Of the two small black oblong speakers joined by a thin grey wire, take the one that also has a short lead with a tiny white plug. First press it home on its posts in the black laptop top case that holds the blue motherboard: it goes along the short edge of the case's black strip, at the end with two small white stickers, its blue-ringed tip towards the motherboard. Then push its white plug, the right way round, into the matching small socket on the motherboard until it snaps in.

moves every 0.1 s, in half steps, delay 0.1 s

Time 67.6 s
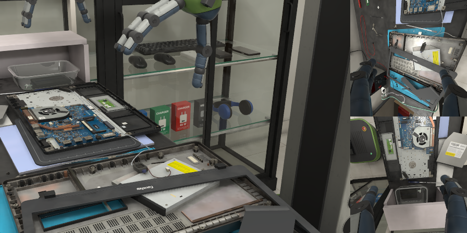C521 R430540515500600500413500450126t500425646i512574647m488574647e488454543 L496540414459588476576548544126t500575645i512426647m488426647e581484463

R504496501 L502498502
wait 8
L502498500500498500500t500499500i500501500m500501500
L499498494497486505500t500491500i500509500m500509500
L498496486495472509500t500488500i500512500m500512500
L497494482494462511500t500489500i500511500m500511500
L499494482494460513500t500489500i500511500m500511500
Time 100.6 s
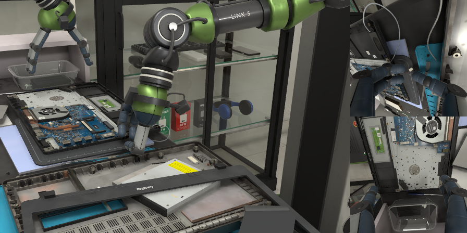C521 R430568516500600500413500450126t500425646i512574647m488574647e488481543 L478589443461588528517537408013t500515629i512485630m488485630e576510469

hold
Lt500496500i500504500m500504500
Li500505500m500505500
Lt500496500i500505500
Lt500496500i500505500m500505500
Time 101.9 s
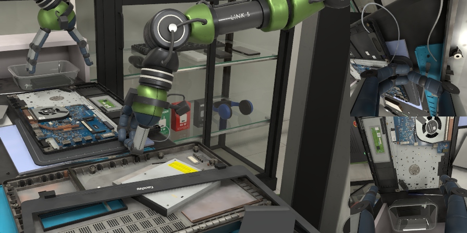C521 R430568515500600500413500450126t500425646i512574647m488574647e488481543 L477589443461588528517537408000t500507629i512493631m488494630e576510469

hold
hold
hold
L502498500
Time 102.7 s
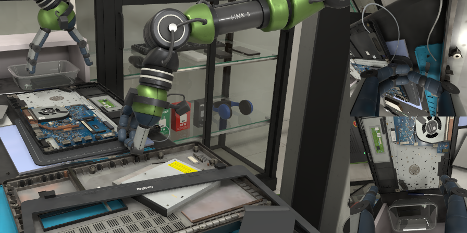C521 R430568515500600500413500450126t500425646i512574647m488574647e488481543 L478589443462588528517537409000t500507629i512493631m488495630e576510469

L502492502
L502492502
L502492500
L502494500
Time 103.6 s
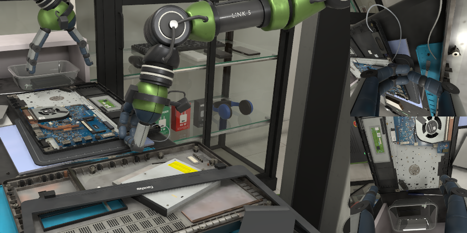C521 R430568515500600500413500450126t500425646i512574647m488574647e488481543 L478587443461588529517537409000t500507629i512493631m488495630e577511469

L492484514495512497500
L487488518493522493500
L484492525492530489500
L480496528489536486500
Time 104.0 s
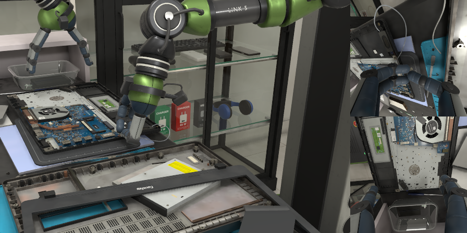C521 R430568515500600500413500450126t500425646i512574647m488574647e488481543 L476585446465589529511535407000t500507629i512493631m488495630e575510470

L481496530489538486500
L481498530487538486500
L481496530488538488500
L481498530488538488500
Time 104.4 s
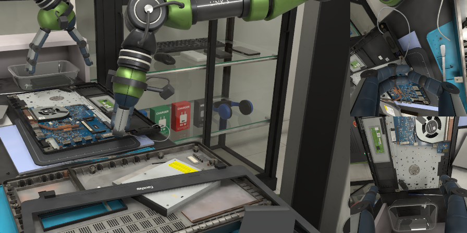C521 R430568515500600500413500450126t500425646i512574647m488574647e488481543 L473584451480594529492528404000t500507629i512493631m488495630e568507470

L481498530490538488500
L482500525490532490500
L485502521492526491500
L493506516495516495500
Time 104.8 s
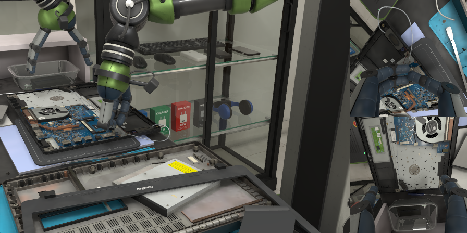C521 R430568515500600500413500450126t500425646i512574647m488574647e488482543 L469585456494596525472523407000t500507629i512493631m488495630e560503472

L497506509
L501506504
L500502502500502500500
hold
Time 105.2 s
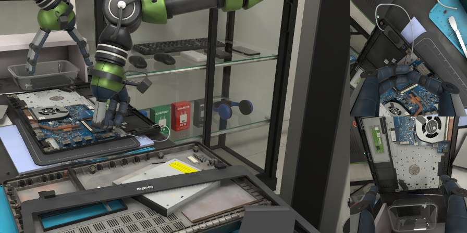C521 R430568515500600500413500450126t500425646i512574647m488574647e488482543 L468586458498597524466521408000t500507629i512493631m488495630e557501472

L502498500500500500500
L504498499
hold
hold
L502498500504502497500
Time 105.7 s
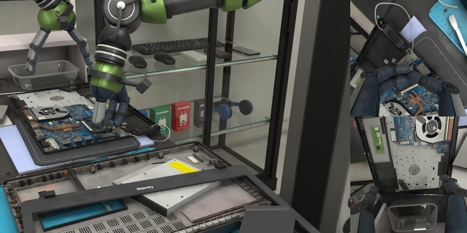C521 R430568515500600500413500450126t500425646i512574647m488574647e488482543 L468586458498597524466521409000t500507629i512493631m488495630e557501472

L502498500505502493500
L502500500507502493500
L504500501507502493500
L502500502
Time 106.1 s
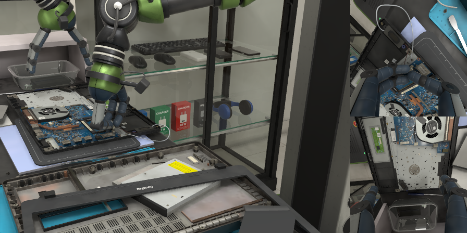C521 R430568515500600500413500450126t500425646i512574647m488574647e488481543 L468586458501597526466525409000t500507629i512493631m488495630e555499472

L504500501
hold
hold
L502500500
hold
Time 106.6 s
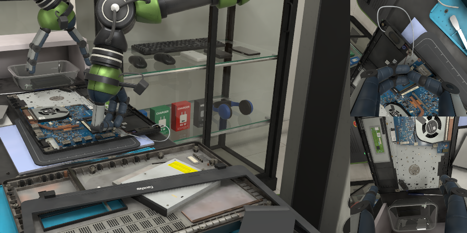C521 R430568515500600500413500450126t500425646i512574647m488574647e488482543 L468587458503596528466527410000t500507629i512493631m488495630e553498471

hold
L502500500
hold
L504500499
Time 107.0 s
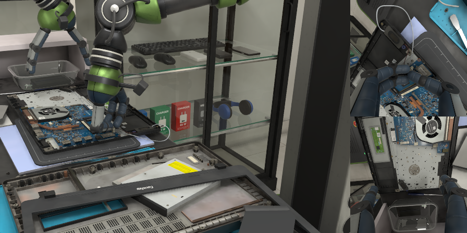C521 R430568515500600500413500450126t500425646i512574647m488574647e488482543 L468587458503596528466527410000t500507629i512493631m488495630e553498471

L504500499
L504502499
hold
hold
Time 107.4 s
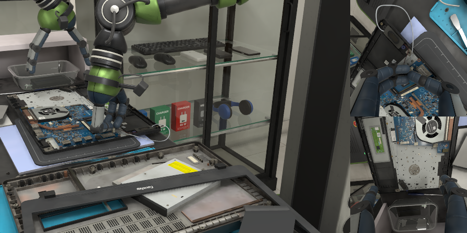C521 R430568516500600500413500450126t500425646i512574647m488574647e488482543 L468587458503596528466527410000t500506629i512493631m488495630e553498471

hold
L504500501
hold
hold
hold
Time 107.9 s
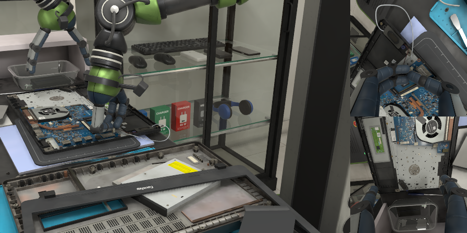C521 R430568515500600500413500450126t500425646i512574647m488574647e488481543 L468587458503596528466527410000t500506629i512493631m488495630e553498471

hold
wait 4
L504498501
hold
L504496501
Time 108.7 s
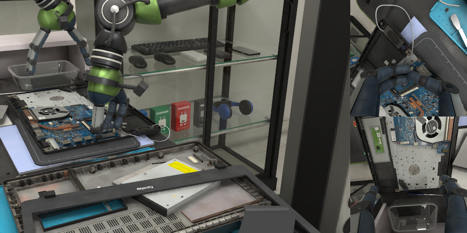C521 R430568515500600500413500450126t500425646i512574647m488574647e488481543 L468587458503596528466527410000t500506629i512493631m488495630e553498471

hold
hold
hold
hold
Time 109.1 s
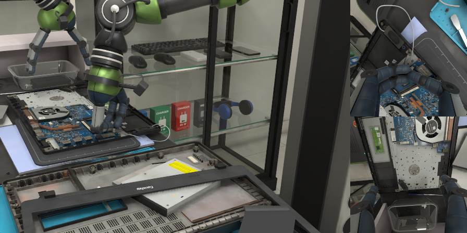C521 R430568515500600500413500450126t500425646i512574647m488574647e488482543 L468587458503596528465527410000t500507629i512494631m488495630e553498471

hold
L504498499500498500500
L504496499500496500500
L504498499500494500500
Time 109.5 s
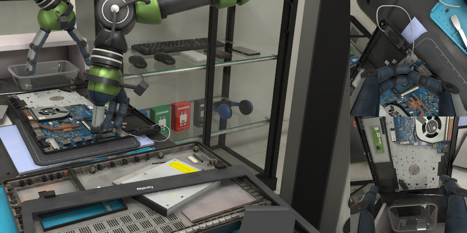C521 R430568515500600500413500450126t500425646i512574647m488574647e488482543 L468587458503596528466527410000t500507629i512494631m488495630e553498471

L504498501500494500500
L504498501500494500500
hold
hold
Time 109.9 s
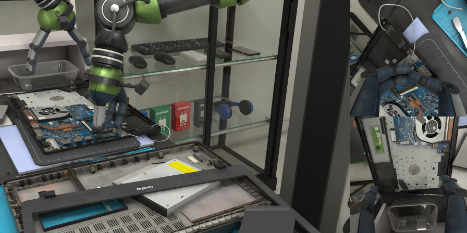C521 R430568515500600500413500450126t500425646i512574647m488574647e488482543 L468587458502596528469527409000t500507629i512494631m488495630e553498471

hold
L504498499500494500500
L504498499500488500500
L502500500500488500500
L502500500500490500500
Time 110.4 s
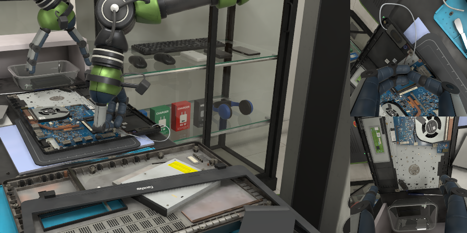C521 R430568515500600500413500450126t500425646i512574647m488574647e488482543 L468587458501596528473527408000t500507629i512494631m488495630e553498471

hold
L504500501
hold
hold
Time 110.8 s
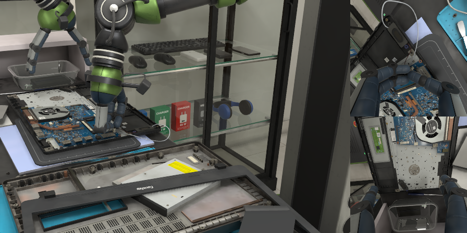C521 R430568515500600500413500450126t500425646i512574647m488574647e488482543 L468587458500596528477527407000t500507629i512494631m488495630e552498471

hold
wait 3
L504502501
hold
hold
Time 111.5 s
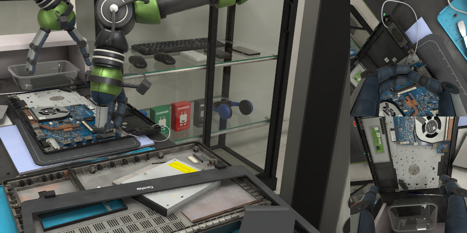C521 R430568515500600500413500450126t500425646i512574647m488574647e488482543 L468587458500596528477527407000t500507629i512494631m488495630e552498471

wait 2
Li500501500
Li500501500
Lt500502500i500498500m500498500
Lt500503500i500497500m500497500
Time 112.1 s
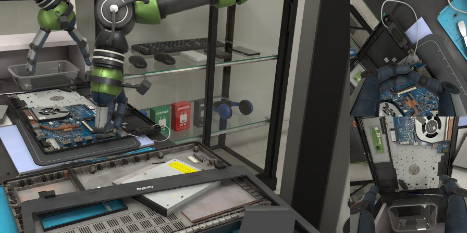C521 R430568515500600500413500450126t500425646i512574647m488574647e488482543 L468587458500596528477527407000t500507629i512494631m488495630e552498471

Lt500505500i500495500m500495500
Lt500509501i500493500m500492500
Lt500510502
Lt500510503
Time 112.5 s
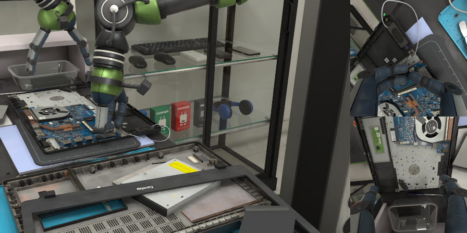C521 R430568516500600500413500450126t500425646i512574647m488574647e488482543 L468588458500596528477527407003t500510627i512489631m488490630e552498471

hold
L502500498
Lt500506503
hold
Lt500506504
hold
Lt500507504
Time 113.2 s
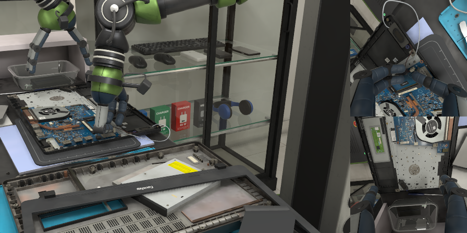C521 R430568516500600500413500450126t500425646i512574647m488574647e488481543 L468587459500596528477527407012t500515628i512486631m488485630e552498471

Lt500507504
L502498498
L504492497t500507504
L506488497496502501500t500507504
L507488493490504502500
L510490486482508501500
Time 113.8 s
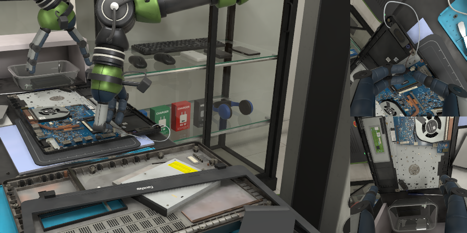C521 R430568515500600500413500450126t500425646i512574647m488574647e488481543 L468586458500596527476527407016t500518631i512486631m488485630e553498472

L515494481474512502500t500502501
L515496479468516503500t500498499
L517498479464516504500t500495498
L513500482470514503500t500495497
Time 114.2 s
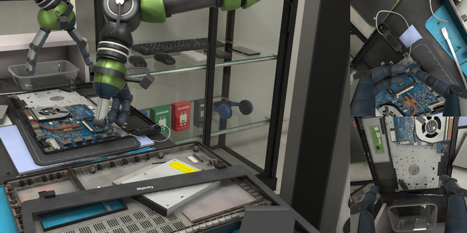C521 R430568515500600500413500450126t500425646i512574647m488574647e488482543 L470586455501599513470513405019t500521632i512486631m488485630e558502474

L510504488t500496498
L503508495
L502510500
L502510500
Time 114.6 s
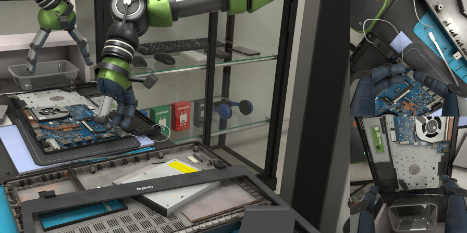C521 R430568516500600500413500450126t500425646i512574647m488574647e488482543 L472586452500600500464500407014t500516630i512486631m488485630e561504476

L502508500
L504510499m500500501
L504514499
Lm500499503
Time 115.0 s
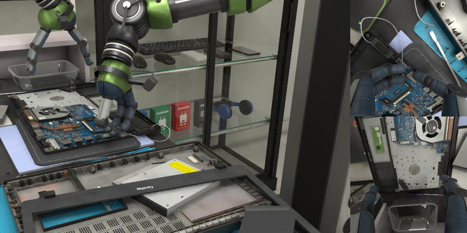C521 R430568516500600500413500450126t500425646i512574647m488574647e488481543 L472587453499600500464500407013t500516630i512486631m488486628e560503476

L504512497
Lm500499504
L504508499m500499505
L504502499m500498505
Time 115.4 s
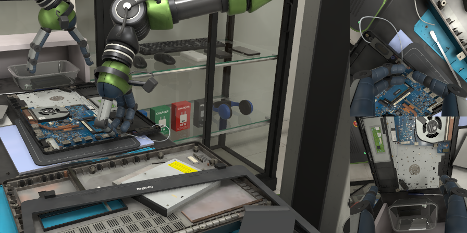C521 R430568516500600500413500450126t500425646i512574647m488574647e488481542 L471588453499600500464500407013t500515629i512486631m488486628e560503476

L504494499t500501501m500498505
L502486502i500499500m500496505
L499480508t500501500m500496504
L493478517t500502500i500497500m500494503
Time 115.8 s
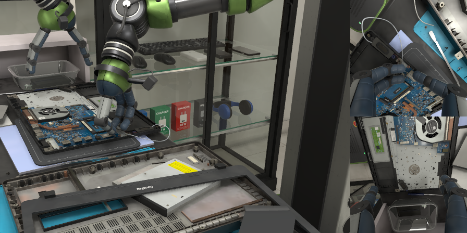C521 R430568515500600500413500450126t500425646i512574647m488574647e488481542 L471586453499600500464500407014t500516630i512485631m488485633e560503476

L484476527m500498499
L484482527m500500497
hold
hold
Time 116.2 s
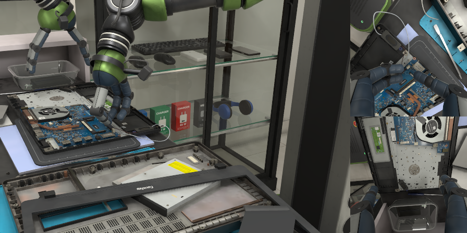C521 R430568516500600500413500450126t500425646i512574647m488574647e488482543 L469583457500600500464500407018t500518630i512483631m488482632e559502477

hold
L502498500500500500500
hold
hold
L507470503t500508500i500492500m500492500
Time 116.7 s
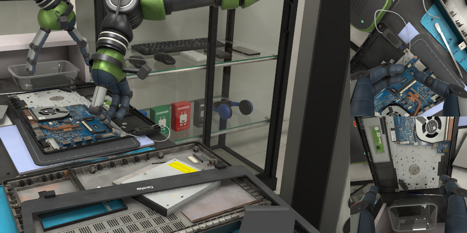C521 R430568515500600500413500450126t500425646i512574647m488574647e488482543 L468583457500600500464500407018t500518630i512483631m488483631e558502477

L511444504t500511500i500490500m500490500
L522428508
L535428512t500502500i500498500m500498500
L550436518t500505500i500494500m500494500
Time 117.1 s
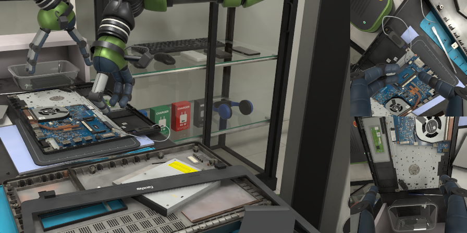C521 R430568515500600500413500450126t500425646i512574647m488574647e488481543 L470575458500600500464500407036t500527630i512474631m488474631e562504478

L561442524t500504500i500496500m500496500
L568448527t500511507i500490507m500489507
L565452525i500492507
L547468516
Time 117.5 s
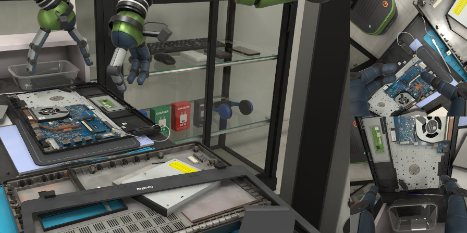C521 R430568515500600500413500450126t500425646i512574647m488574647e488481543 L479564462499600500464500407048t500533632i512468633m488468633e573510479

L524484508
hold
hold
hold
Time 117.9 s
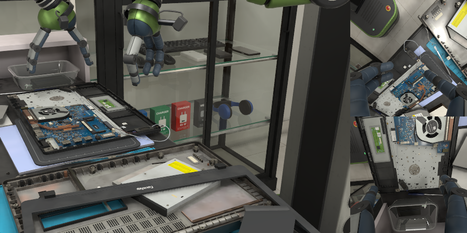C521 R430568515500600500413500450126t500425646i512574647m488574647e488481543 L485560464499600500464500407060t500539637i512463638m488462638e578512480

hold
hold
hold
hold
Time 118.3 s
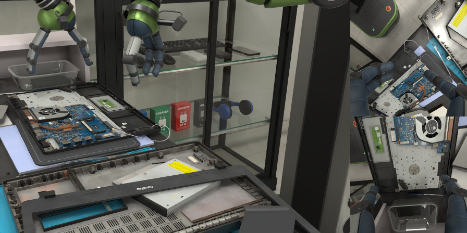C521 R430568515500600500413500450126t500425646i512574647m488574647e488481543 L485560464500600500464500407060t500539637i512463638m488462638e578512480

hold
hold
hold
hold
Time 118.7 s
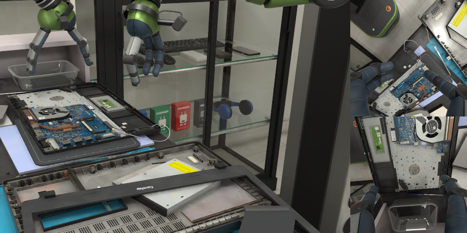C521 R430568515500600500413500450126t500425646i512574647m488574647e488481543 L485560464500600500464500407060t500539637i512463638m488462638e578512480

done
